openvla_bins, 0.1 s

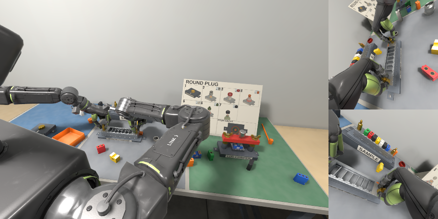R -149 103 814, -3 85 53, 24 -50 83, 7, tips 15 34 124, 24 55 125, 6 57 125, -10 40 65, -21 39 59. L -324 88 830, -1 85 53, -90 22 -37, 7, tips 15 -35 124, 25 -57 126, 6 -57 125, -10 -40 65, -21 -39 59. Base. Camera 1463, 2 -85 -52

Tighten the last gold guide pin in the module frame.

128 128 128 128 136 133 0 128 129 127 128 127 128 128 128 128 128 128 127 129 128 127 128 128 128 128 136 133 0 128 126 127 128 129 128 128 128 128 128 128 127 128 128 127 128 128 128
